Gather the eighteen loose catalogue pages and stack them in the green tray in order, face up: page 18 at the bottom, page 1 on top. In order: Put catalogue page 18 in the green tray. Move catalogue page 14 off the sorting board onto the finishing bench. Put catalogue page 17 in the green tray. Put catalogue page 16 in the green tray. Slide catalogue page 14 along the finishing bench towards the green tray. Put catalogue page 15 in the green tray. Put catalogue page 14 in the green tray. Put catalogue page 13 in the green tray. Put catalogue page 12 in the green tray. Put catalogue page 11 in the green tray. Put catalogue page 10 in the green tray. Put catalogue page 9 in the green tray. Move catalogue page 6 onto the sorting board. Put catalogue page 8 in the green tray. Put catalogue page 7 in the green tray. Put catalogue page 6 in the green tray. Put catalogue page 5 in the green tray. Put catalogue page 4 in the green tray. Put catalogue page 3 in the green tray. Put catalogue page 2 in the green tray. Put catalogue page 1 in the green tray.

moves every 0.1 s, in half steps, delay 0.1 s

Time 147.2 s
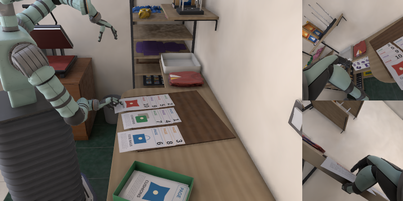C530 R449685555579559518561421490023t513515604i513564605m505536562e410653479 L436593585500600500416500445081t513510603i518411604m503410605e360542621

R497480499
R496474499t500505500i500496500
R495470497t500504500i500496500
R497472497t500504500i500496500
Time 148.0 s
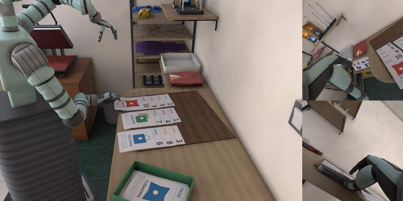C530 R448677554579559518561422489008t513525604i513555605m505536562e409653477 L436593585500600500416500445081t513510603i518411604m503410605e360542621

R496488499t500504500i500495500
R497490499t500504500i501495500
R497488499t500504500i501495500
R499484498499500498500t500504500i501495500
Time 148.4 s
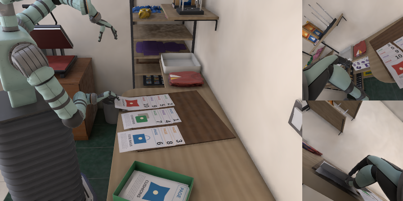C530 R447675555579559518561422489000t513530605i513549605m505536562e408654476 L436593585500600500416500445081t513510603i518411604m503410605e360542621

R504468501501500496500t499505500i500495500e512496498
R513446502501500491500t499505500i500495499e519492500
R525426504502500487500t500505500i501494499e523490499
R535412505504500486500t500507499i501493498e530486503
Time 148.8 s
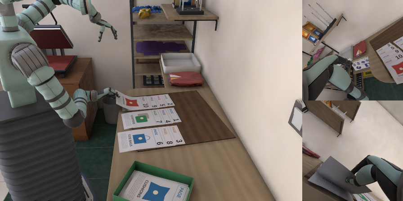C530 R449668555581556518558420489000t513533605i514545606m505536562e410653476 L436593585500600500416500445081t513510603i518411604m503410605e360542621

R547410508503498484500t501506498i501495498
R558414510503494484500t501508498i501493498m500500498
R566420510504492486500
R573424503503490491500m500500497
